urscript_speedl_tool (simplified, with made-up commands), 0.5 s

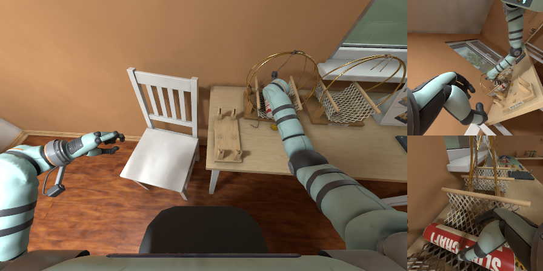R 360 506 553, -6 72 69, 97 21 -13, 70, tips 13 0 105, 18 78 106, 2 88 105. L -234 359 203, 59 70 39, -64 71 -29, 15, tips 14 -20 91, 14 -59 92, 5 -36 62. Base. Head 0 50. Camera 1358, 0 84 54, 100 0 0

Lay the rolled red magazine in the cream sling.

right: speedl(in_tool([-0.081, -0.007, -0.176, 0.00, 0.00, 0.00]), a=5)
right: rq_move(48)
right: set_thumb([0.000, 0.000, 0.000])
right: set_index([0.000, 0.000, 0.000])
right: set_middle([0.003, -0.008, 0.000])
left: speedl(in_tool([0.000, 0.000, -0.001, 0.00, 0.00, 0.00]), a=5)
left: rq_move(207)
left: set_thumb([0.000, 0.000, 0.000])
left: set_index([0.000, 0.000, 0.000])
left: set_middle([0.000, 0.000, 0.000])
set_base([0.000, 0.000, 0.000])
set_head([0.00, 0.00])
